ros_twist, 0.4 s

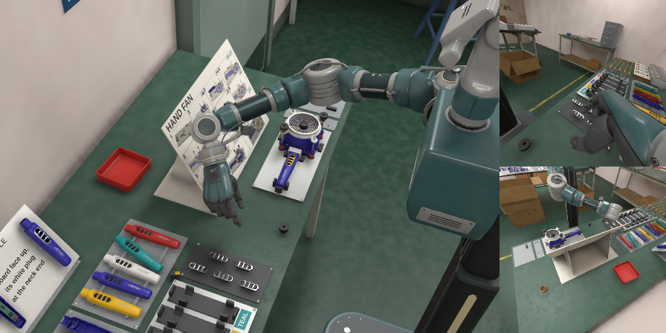R 469 50 866, -47 -1 -89, -26 96 13, 30, tips 15 15 125, 15 78 126, 6 44 74, -10 41 66, -21 39 60. Base. Camera 184 906 1963, 21 -66 -72, -94 -35 5

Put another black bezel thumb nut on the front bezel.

twist: {linear: {x: 0.000, y: 0.000, z: 0.000}, angular: {x: 0.00, y: 0.00, z: 0.00}}
gripper: {position: 0.021}
thumb: {thumb_x: 0.000, thumb_y: 0.008, thumb_z: -0.001}
index: {index_x: 0.000, index_y: -0.011, index_z: -0.001}
middle: {middle_x: 0.000, middle_y: 0.000, middle_z: 0.000}
ring: {ring_x: 0.000, ring_y: 0.000, ring_z: 0.000}
little: {little_x: 0.000, little_y: 0.000, little_z: 0.000}
cmd_vel: {linear: {x: 0.000, y: 0.000}, angular: {z: 0.000}}
